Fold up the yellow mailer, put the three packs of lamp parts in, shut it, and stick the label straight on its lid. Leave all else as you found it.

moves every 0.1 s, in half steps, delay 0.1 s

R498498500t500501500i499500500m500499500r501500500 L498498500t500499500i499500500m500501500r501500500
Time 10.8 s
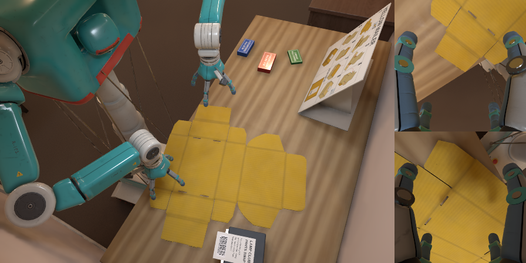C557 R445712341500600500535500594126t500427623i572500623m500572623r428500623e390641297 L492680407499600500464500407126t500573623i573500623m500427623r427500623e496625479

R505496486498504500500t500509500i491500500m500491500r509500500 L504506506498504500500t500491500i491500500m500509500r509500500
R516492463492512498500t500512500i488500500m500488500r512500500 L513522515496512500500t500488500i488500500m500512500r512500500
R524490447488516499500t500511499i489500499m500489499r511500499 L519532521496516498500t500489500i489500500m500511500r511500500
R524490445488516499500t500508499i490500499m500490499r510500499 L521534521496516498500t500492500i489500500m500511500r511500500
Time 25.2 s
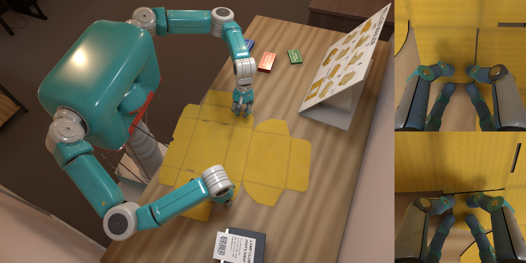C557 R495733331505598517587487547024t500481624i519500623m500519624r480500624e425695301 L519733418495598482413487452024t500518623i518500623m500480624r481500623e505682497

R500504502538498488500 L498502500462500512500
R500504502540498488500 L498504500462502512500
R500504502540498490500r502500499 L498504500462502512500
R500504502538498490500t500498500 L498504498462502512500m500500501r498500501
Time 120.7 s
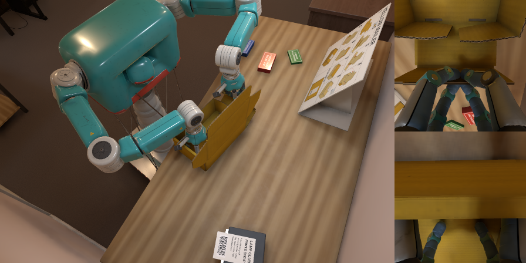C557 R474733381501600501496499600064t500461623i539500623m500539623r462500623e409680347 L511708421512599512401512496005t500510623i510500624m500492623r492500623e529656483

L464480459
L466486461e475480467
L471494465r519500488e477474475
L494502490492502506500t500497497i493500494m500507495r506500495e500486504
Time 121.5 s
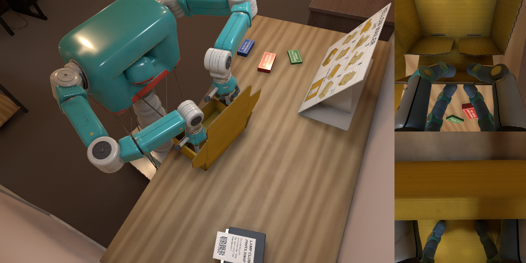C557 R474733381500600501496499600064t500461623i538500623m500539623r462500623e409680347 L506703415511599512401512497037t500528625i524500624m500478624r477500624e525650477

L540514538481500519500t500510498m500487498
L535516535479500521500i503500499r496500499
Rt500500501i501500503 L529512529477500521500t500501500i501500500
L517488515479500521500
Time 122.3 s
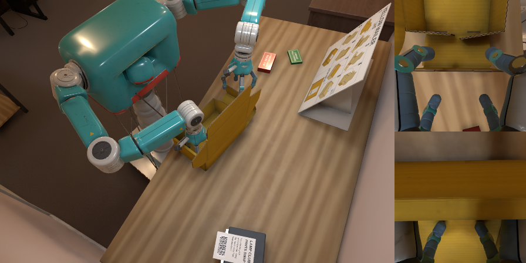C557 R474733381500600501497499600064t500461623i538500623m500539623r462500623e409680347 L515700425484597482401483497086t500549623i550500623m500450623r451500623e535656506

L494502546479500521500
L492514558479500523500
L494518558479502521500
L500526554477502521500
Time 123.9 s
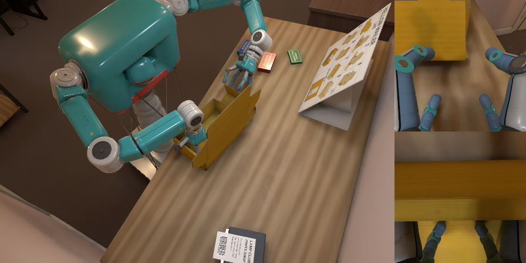C557 R474733381501600501497499600064t500461623i539500623m500539623r462500623e409680347 L514722444443553437422440520086t500549623i550500623m500450623r451500623e529680547

L471496477t500507500i507500500m500493500r493500500
L467496471t500507500r493500500
Ri504500503 L469496471500500498500
L477496469496500490500i503500500
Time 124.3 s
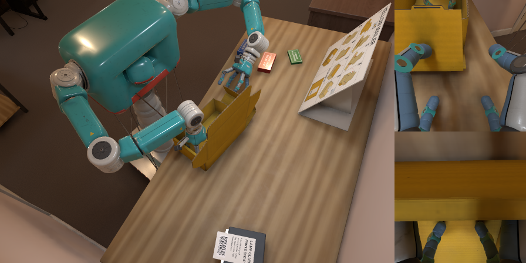C557 R474733381500600501497499600064t500461623i539500623m500539623r462500623e409680347 L509722440443553437422441520097t500555623i555500623m500445623r445500623e530681544

L485498467491500480500
L487498465489500474500
L487498465487498473500
L487500475487496467500
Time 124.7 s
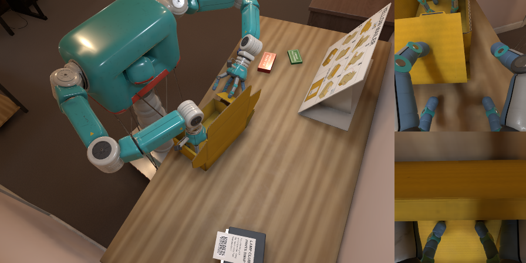C557 R474733381500600501497499600064t500461623i539500623m500539623r462500623e409680347 L505722433450557434415452523100t500557623i557500623m500444623r444500623e532681540

L485500485486496463500
Ri504500504 L484498491495494464500
Rt500499501 L484498491503490468500e509474478
L484500489505488468500i499500500e509492472
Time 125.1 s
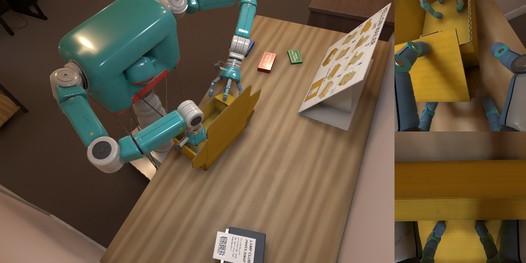C557 R474733381500600501497499600064t500461623i539500623m500539623r462500623e409680347 L502722429468562428405478523100t500557623i558500623m500444623r443500623e533676537

L485500487505488470500t500497500i496500500m500502500r502500500
Ri505500503 L491496486501492476500t500494501i494500501m500508501r507500501
L495494484495496484500t500492500i490500501m500512501r511500501
Rt500499500 L497494486490500492500
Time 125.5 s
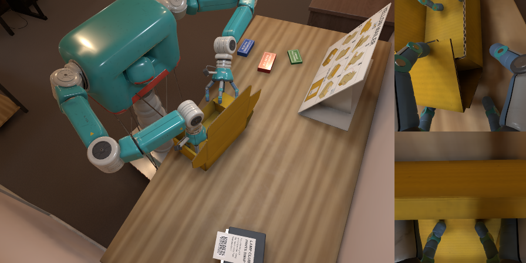C557 R474733381500600501497499600064t500461624i538500623m500539623r462500623e409680347 L499722427488569428401498515096t500554623i556500623m500445623r445500623e535676531

L499492486486506499500t500495500i493500500m500508500r506500500
L499492484486510505500t500496500i494500500m500508500r505500500
L499492482486510507500t500495499i494500499m500508499r505500499
L499494482488510506500t500502499i502500499m500497499r496500499
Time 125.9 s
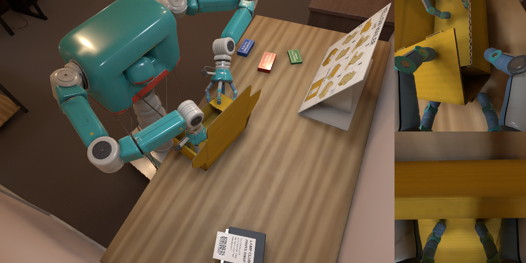C557 R474733381500600501497499600064t500461623i539500623m500539623r462500623e409680347 L498720423487562423402502518080t500547623i547500624m500454623r455500624e534679531

L497494480490508506500t500503500i503500500m500494500
L493492478496504504500m500493500r495500500
Ri505500502 L489494478504498500500t500499500i499500500m500498500r499500500
L487498483516490493500r501500500
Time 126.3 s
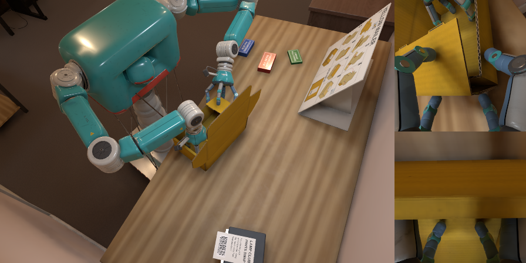C557 R474733381500600501497499600064t500461623i539500623m500539623r462500623e409680347 L497719420480556420403499523084t500548623i548500624m500451623r452500623e534680529

L485500487526484491500t500499500i497500499m500504500r504500500
Rt500499500 L486500491538478488500t500494500i492500499m500510500r509500500
L486500495546476488500t500493500i491500500m500511500r510500500
L488500499552476488500t500492500i492500500r510500499e498456394
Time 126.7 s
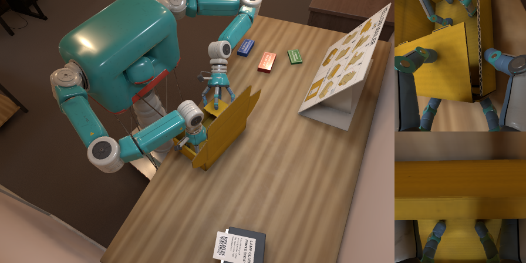C557 R474733381501600501497499600064t500461623i539500623m500539623r462500623e409680347 L495719417492571430401502512081t500547623i545500623m500452623r453500623e536680517

L490502498556478490500m500505500e492450394
Ri505500503 L494506498556482494500
L496510502552484496500t500493499i493501499m500507499r508500499
L496512506544488496500t500492499i492501499m500509499r509501499
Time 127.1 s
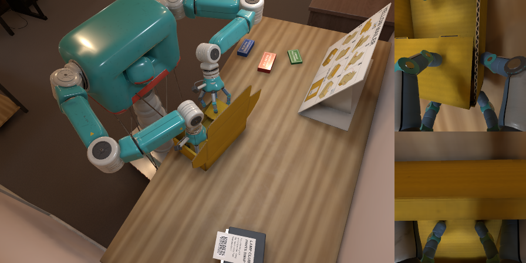C557 R474733381501600501497499600065t500461623i539500623m500539623r462500623e409680347 L493720418506592462400507499069t500541623i539500623m500459623r460500623e534671496

L496512508534494495500t500492499i491501499m500510499r508501499
L498512508522496497500t500493499i490500498m500511498r509500499
L498512508514498499500t500493499i489500498m500512498r509500499
L498510510508500500500t500496500i492500499m500508499r506500500
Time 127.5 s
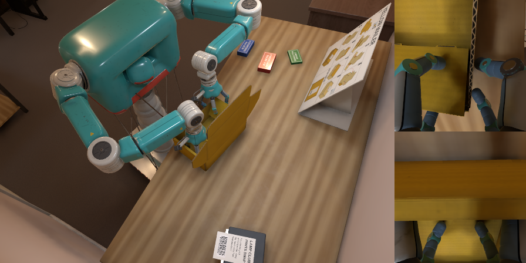C557 R474733381501600501497499600065t500461623i539500623m500539623r462500623e409680347 L492723420511599487401510495052t500532622i533500622m500466622r470500622e531668485

L498510510t500499500i495500499m500503500r501500500
L498512508t500499500i496500499m500502500r501500500
Rt500500501 L498512508t500501500i497500499m500501500r499500500
Ri505500504 L498514510m500499500
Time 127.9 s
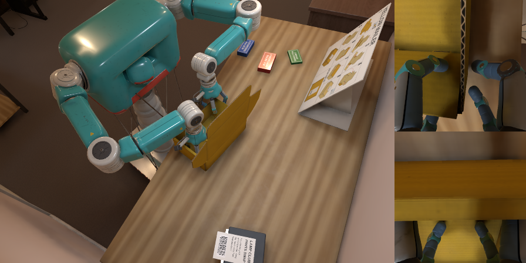C557 R474733381501600501497499600065t500461623i539500623m500539623r462500623e409680347 L491725422511599490401510496042t500528622i529500622m500473621r475500621e531669485

L498514510m500499500
L498512510502502500500
L498510508504506500500
Lt500499500
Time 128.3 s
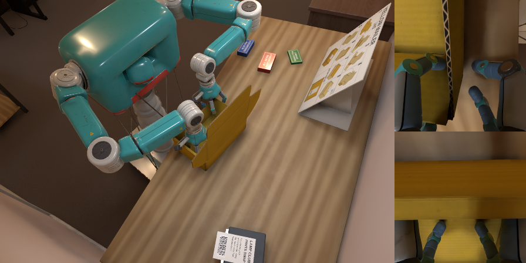C557 R474733381501600501497499600064t500461624i539500623m500539623r462500623e409680347 L490727424511599490401511497043t500529622i533500622m500472621r474500621e531670486

Rt500500499 L502504504
hold
hold
hold
hold
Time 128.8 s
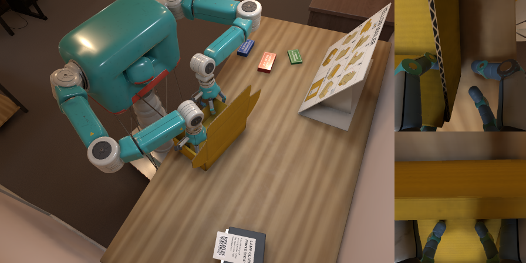C557 R474733381500600502497498600064t500461623i539500623m500539623r462500623e409680347 L490728424511599490401511499042t500528622i534500622m500472621r474500621e531670486

Ri506500503
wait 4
Ri506500502
hold
hold
Rt500500501
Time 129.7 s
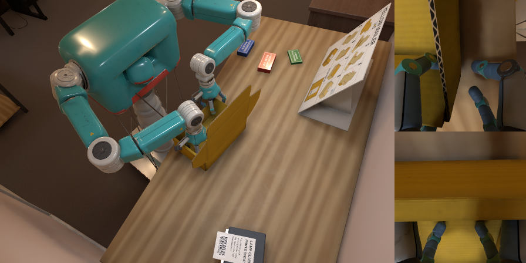C557 R474733381500600501497499600064t500461623i539500623m500539623r462500623e409680347 L490728424511599490401511499042t500528622i534500622m500472621r474500621e531670486

Rr499500500
hold
Ri506500503
hold
hold
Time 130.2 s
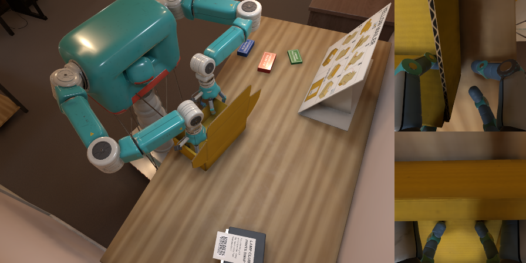C557 R474733381501600501497499600064t500461623i539500622m500539623r461500623e409680347 L490728424511599490401511499042t500528622i534500622m500472621r474500621e531670486

hold
Ri505500504
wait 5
Ri506500503
hold
Rt500499500
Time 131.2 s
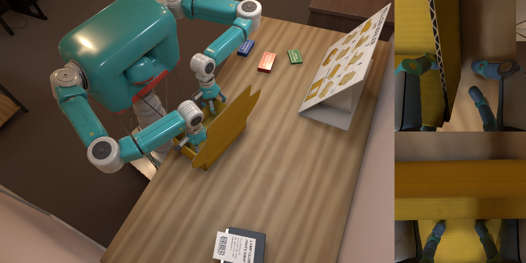C557 R474733381501600501497499600064t500461623i539500623m500539623r461500623e409680347 L490728424511599490401511499042t500528622i534500622m500472621r474500621e531670486

hold
hold
hold
hold
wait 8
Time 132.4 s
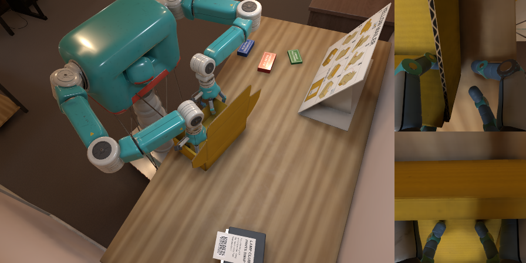C557 R474733381500600501497499600064t500461623i539500623m500539623r461500623e409680347 L490728424511599490401511499042t500528622i534500622m500472621r474500621e531670486

hold
hold
hold
hold
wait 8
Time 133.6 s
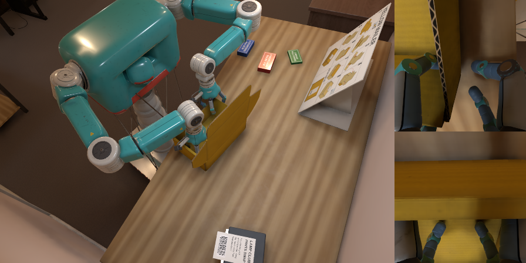C557 R474733381500600501497499600064t500461623i539500623m500539623r461500623e409680347 L490728424511599490401511499042t500528622i534500622m500472621r474500621e531670486

Ri506500502
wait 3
Ri506500503
hold
hold
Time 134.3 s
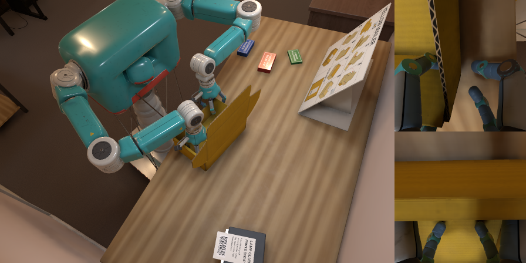C557 R474733381501600501497499600064t500461623i539500622m500539623r461500623e409680347 L490728424511599490401511499042t500528622i534500622m500472621r474500621e531670486

L500502500
R498522500
R498506500 L500502500
R498484500t500502500i501500502m500497500r503500500
R504446502t500512500i490500501m500488500r512500500e498468494
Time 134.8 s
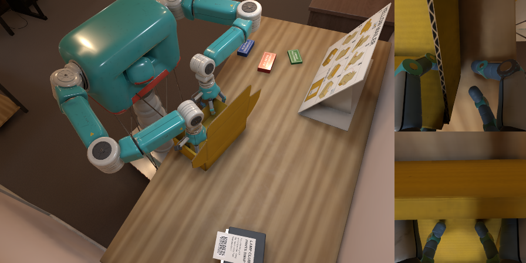C557 R474733381501600502497498600065t500461623i540500624m500539623r461500623e409680347 L490728424511599491401511499042t500528622i532500622m500472621r474500621e531670485

R512408507504500494500t500512500i487500499 Li494500499m500501500
R527406519517500483500t500512500i485500499m500488500r512500500 Lt500495499i490500498m500507499r506500499
R543424530535500467500t500512500i485500499m500488500r512500500 Lt500494499i488500498m500508498r507500498
R552446538548500452500t500512500i486500499m500488500r512500500 Lt500494499i487500497m500509498r508500498
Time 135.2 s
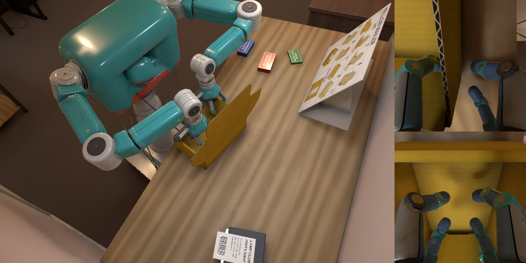C557 R479716384510599511496489599039t500475623i528500624m500527623r473500623e409673346 L490728424511599491401511499040t500525621i529500622m500472622r476500621e531670485

R556458546558500444500t500512500i486500499m500487500r512500500 Lt500505502i500500501m500498501r493500502
R558474550564498439500t500507500m500490500r510500500 Li501500501m500497502r491500503
R560484556565498437500t500506497i491500496m500491496r509500496 Li502500501m500497502
R561494560564500439500t500503500i497500500m500497500r503500500 Lm500498502
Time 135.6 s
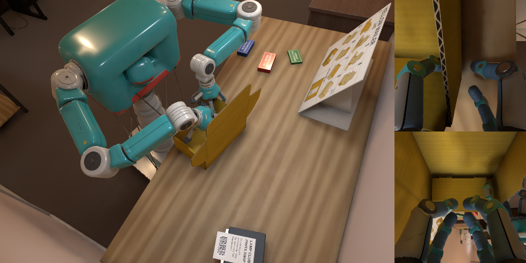C557 R492708395546573551483451586013t500487623i513500623m500514624r486500624e402686344 L490728424511599491401511499044t500528623i529500623m500471623r473500622e531670485

R563498561562500439500t500503499i497500499m500496498r504500498 Lm500499501
R563504561548502452500t500506497i491500495m500490495r510500495
R563512563531502471500t500499500i500500501m500499500r501500500e533566571 Li499500500m500501499
R542516546515500485500t500503499i495500498m500495498r505500498e528534547
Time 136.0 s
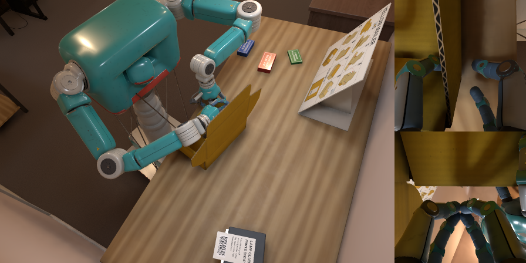C557 R506707410566525571460432561002t500492621i508500621m500508621r492500621e401712356 L490728424511599491401511499046t500529623i530500623m500469624r471500623e531670485

R515520517t500501500i499500500m500499500r501500500 Li498500500m500502499
R500518502t500499501i500500501m500501501r499500501
R498518502t500501499i498500499m500498499r502500499
R498518500t500501499
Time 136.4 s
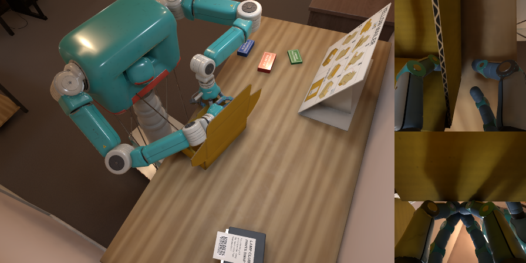C557 R510710414567519572457431558005t500491622i506500621m500509622r491500622e405717363 L490728424511599491401511499046t500529623i530500624m500469624r471500623e531670485

Rt500502499r503500499 Lm500503499
Li497500499
hold
R500514498498500500500t500506497i496500498m500490495r508500496 Li497500499m500503499
Rt500511494i490500493m500484490r515500491 Li497500499
Rt500512493i488500492m500482489r516500489 Lm500504499
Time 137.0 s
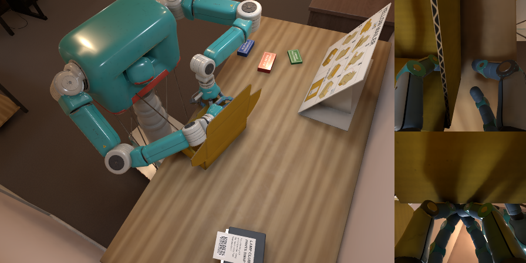C557 R510711414567518572457430557004t500491622i503500620m500509622r492500622e405717363 L490728424511599491401511498046t500529623i530500623m500470623r471500623e531670485

Lt500497500i498500499m500502499r503500500
Rt500510494r515500491 L500498502t500495500i499500500m500501500r504500500
R500516498i489500493m500484490r514500491 L502498504r504500500
R500518496i490500493 L504498504t500495500i499500500m500501500r504500500
R500518496r514500491 L504500504i499500500r504500500
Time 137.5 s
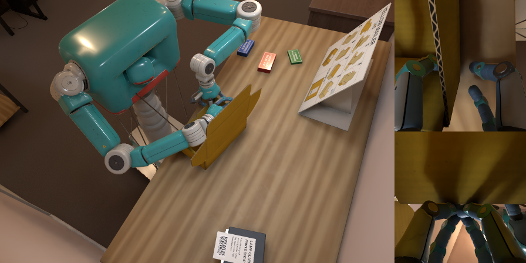C557 R509711414567518572457430557002t500492622i502500619m500508622r493500621e404717364 L490728425511599491401511499041t500524623i531500624m500470623r475500623e531670486

R500520496i491500494m500485491 L506500504t500495498i489500497m500509497r508500497
Rt500504498i498500499m500492496r506500497 Lt500487493i475500490m500523490r520500490
R500514500t500501499i500500501m500495498r503500498 Lt500479487i464500480m500534481r529500480
Rt500505497i494500497m500489494r509500495 L500498502t500481488i464500478m500534479r526500481
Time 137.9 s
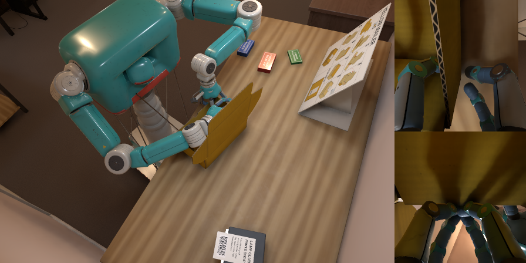C557 R510712413567518572456431557002t500493621i503500620m500508622r493500621e404718364 L491728425511599491401511498025t500514619i524500622m500475622r489500617e531670487

Rt500508496i490500494m500485491r513500492 Lt500491494i471500481m500531480r514500490
Rt500499501i503500502m500499500r500500501 Lt500499500i484500491m500524487r508500496
Rt500503498i497500498m500493496r505500497 Lt500505503i494500497m500516493r500500501
Rt500507496i492500495m500487492r512500493 Lt500506503i496500498m500514494r498500502
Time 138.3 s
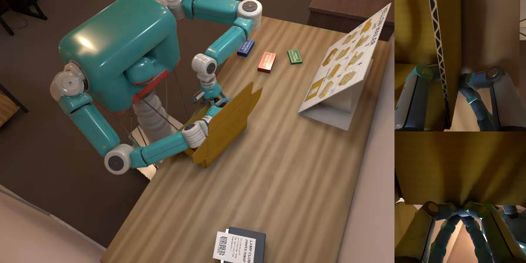C557 R509712413567518572456431558003t500493622i504500620m500509623r492500622e404718364 L491729426511599491401511498017t500507615i514500618m500477621r494500614e531671487

Rt500506497i493500496m500488493r510500494 Lt500506503i499500499m500510496r495500503
Rr510500494 L498496502t500507503i503500501m500506498r492500504
Rm500488494 Lt500504502i502500501m500507497r494500503
R500518502m500489494 L500498502
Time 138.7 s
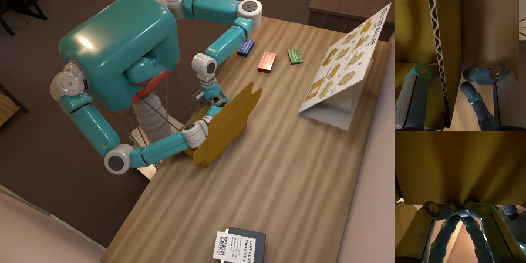C557 R509712413567518572456431558002t500493622i503500620m500508622r493500621e404718364 L491728426511599491401511498024t500514619i516500619m500477621r490500617e531670487

R500522502t500505497i494500497r509500495 L502498504r499500500
R500528502t500504498i495500498m500490495r508500496 Lt500497500i496500499m500510497r503500499
R500534502i496500498m500491495r507500496
R500534502t500503498i497500498 L502502500t500497500r503500500
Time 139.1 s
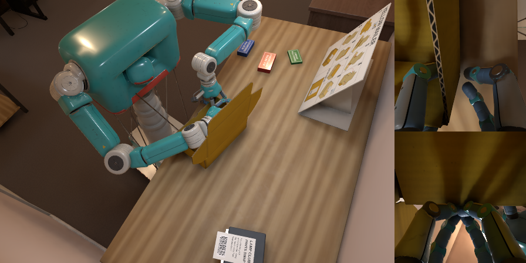C557 R509712413567517572456431557002t500493622i503500620m500508623r493500622e404719364 L491728426511599491401511499022t500515620i518500620m500479621r488500618e532670488

R500536502i498500499m500492496r506500497 L500504500i495500498m500508497r502500500
R498536500t500502499m500493496 L500506500
Rt500503499i497500499m500492496r507500497 L500508500i496500499
Ri496500498m500491495r508500496 Lt500498500i495500499m500509498r502500500
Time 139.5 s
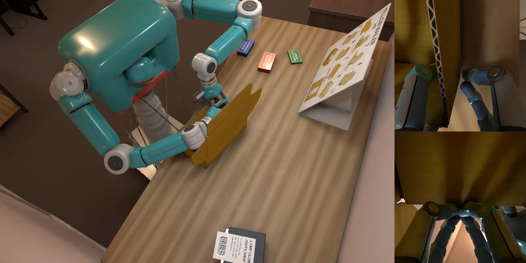C557 R509713413567517572455431557001t500494621i504500620m500508623r493500622e403719364 L492729426511599491401511498018t500513620i516500619m500481620r490500618e532671488

R502532504i496500498r507500496 Li495500499m500508498r502500500
Rt500502499i498500499m500493496r506500497
R504532506t500501499i499500500m500494497r504500498
R504536506t500500499i500500501m500495498
R502540506t500499500r503500499
R502542506t500501500i499500500m500493497r505500498
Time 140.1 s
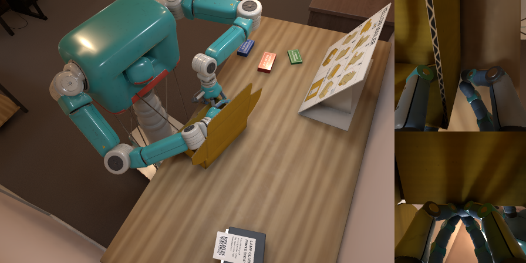C557 R509713413567516572455432557002t500494621i504500620m500509623r493500622e403719364 L492729426511599491401511498016t500511620i515500620m500482621r492500618e532671488

Rt500503499i497500499m500491495r507500496
Rt500502499
Rt500501499i498500499m500493496r506500497
Rt500501500i499500500m500494497r504500498
hold
Rm500493497r506500497
Rm500494497r505500497
Rt500500499i500500501m500495498r504500498
Rt500499500i501500501m500496498r503500499
Ri502500501m500497498r502500499
Ri501500501m500495497r504500498
Rt500501500i499500500m500493496r506500497
Rt500502499i497500499m500491495r508500496
Rt500503499i496500499m500490495 Lt500501500i497500499m500506498r498500501
Rm500491496 Lt500509502i504500501m500499500r490500503
Ri497500499 Lt500517503i512500503m500491502r481500505
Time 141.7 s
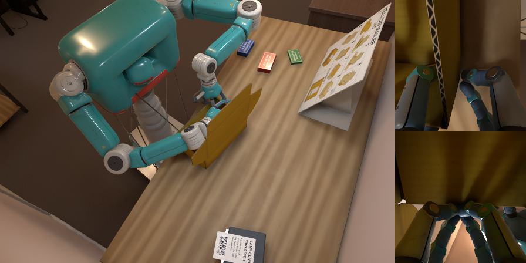C557 R509713412567516572455432557001t500494621i503500620m500508623r493500622e403719365 L492729426511599491401511498017t500512620i516500620m500481621r491500618e532671488

Rt500502499i498500499m500493496r506500497 Lt500518503i515500503m500488502r480500504
Rt500501500i500500501m500495497r504500498 Li513500502m500489502
Rt500499500i501500501m500496498r503500498 Li507500501r492500501
Ri502500502m500497499r502500499 Lm500498500
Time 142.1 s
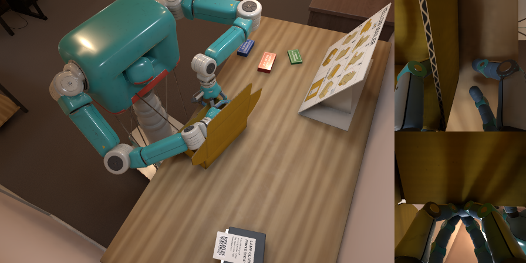C557 R509713412567516572455432557001t500494621i504500620m500509623r492500622e403720365 L491730426511599491401511499047t500530623i530500623m500470623r472500623e531671488

Rt500498501i503500502m500497499r502500499
Rt500499501i502500501m500496498r503500499
Ri501500501m500495497r504500498
R504534506
R504518506m500496498r503500498
R504502506i502500501
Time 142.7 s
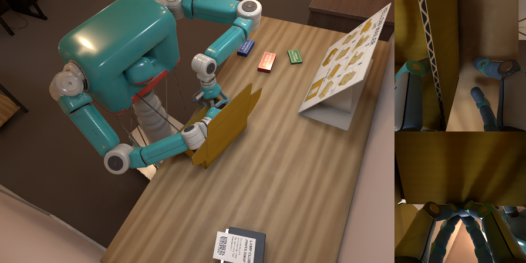C557 R509713413567517572455432558002t500494622i504500620m500509623r492500623e403719364 L491730426511599491401511499048t500531623i531500623m500469623r470500623e531671488

R502486506i502500501r502500499
R500480504i502500501m500497498
Rt500499500i504500502m500501500r499500501 Li499500500
R498494502i503500502m500501500
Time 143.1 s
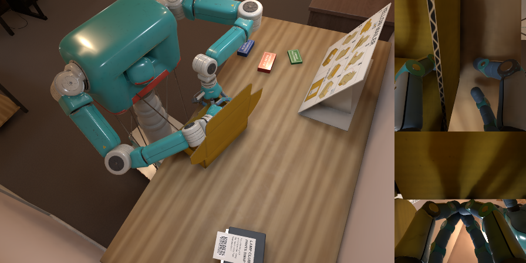C557 R509711413567519572457431558004t500491623i506500621m500509623r492500622e404717363 L492730426511599491401511499048t500531623i531500623m500469623r470500623e532671488

hold
Rm500499500
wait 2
L498500502
L496500504
Li499500499
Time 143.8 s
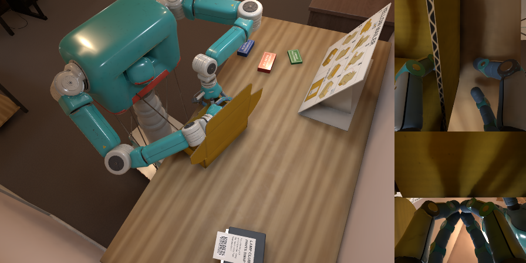C557 R509710413567519572457431558006t500490623i509500623m500509623r491500623e404717363 L492730426511599491401511499049t500531623i531500623m500469623r470500623e532671488

hold
hold
L500498500
L502496502500502500500t500495500i500500501m500508500r505500500
L504494504498504500500i501500500m500510500
